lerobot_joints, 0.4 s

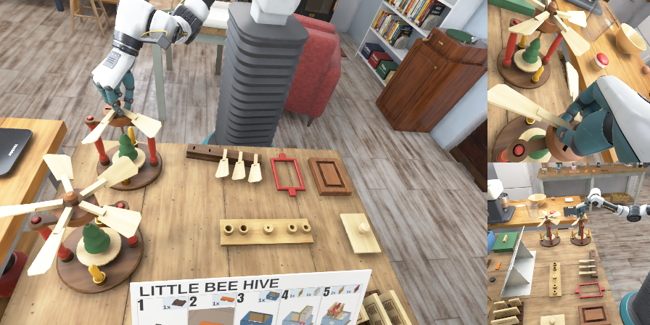R joints 41 39 71 15 -80 31, 555 -582 254, 6 5 -100, 70 -71 1, 0, tips 16 36 124, 16 57 125, 7 45 62, -10 43 55, -22 42 51. Torso joints 396. Base. Camera 1149 -486 714, -61 28 -74, 24 96 17
{"j1.pos": 41.3, "j2.pos": 38.5, "j3.pos": 70.6, "j4.pos": 15.1, "j5.pos": -80.5, "j6.pos": 31.3, "grip.pos": 0, "thumb_x.pos": 15.6, "thumb_y.pos": 35.8, "thumb_z.pos": 123.5, "index_x.pos": 16.3, "index_y.pos": 57.0, "index_z.pos": 125.4, "middle_x.pos": 6.7, "middle_y.pos": 45.5, "middle_z.pos": 62.4, "ring_x.pos": -10.2, "ring_y.pos": 43.4, "ring_z.pos": 55.5, "little_x.pos": -21.8, "little_y.pos": 41.5, "little_z.pos": 50.9, "t1.pos": 395.6, "forward.pos": 0.0, "left.pos": 0.0, "turn_left.pos": 0.0}

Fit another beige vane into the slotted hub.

{"j1.pos": 41.4, "j2.pos": 38.3, "j3.pos": 70.3, "j4.pos": 14.7, "j5.pos": -80.6, "j6.pos": 31.1, "grip.pos": 0, "thumb_x.pos": 17.4, "thumb_y.pos": 50.8, "thumb_z.pos": 118.0, "index_x.pos": 18.9, "index_y.pos": 40.8, "index_z.pos": 119.3, "middle_x.pos": 6.6, "middle_y.pos": 44.9, "middle_z.pos": 62.9, "ring_x.pos": -10.5, "ring_y.pos": 42.8, "ring_z.pos": 55.5, "little_x.pos": -21.4, "little_y.pos": 41.5, "little_z.pos": 51.0, "t1.pos": 395.4, "forward.pos": 0.0, "left.pos": 0.0, "turn_left.pos": 0.0}
